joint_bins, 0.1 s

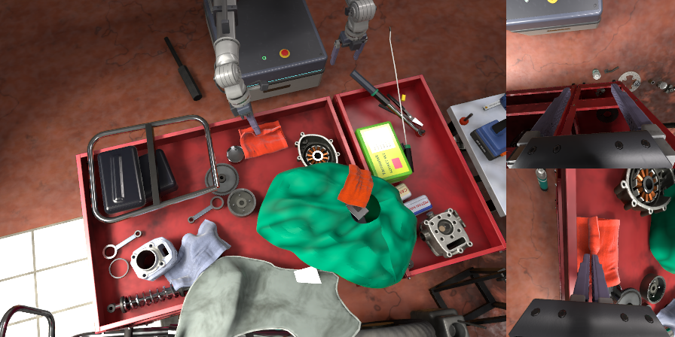R joints 12 85 84 21 -72 77, 694 -220 33, 36 27 -89, 93 -9 35, 4. L joints 0 9 25 0 -90 0, 484 171 7, 0 0 -100, 0 100 0, 80. Torso joints 291. Camera 1221 -379 1150, -33 9 -94, 26 97 1

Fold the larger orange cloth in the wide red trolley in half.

129 129 129 130 124 126 0 128 128 128 128 128 128 255 128
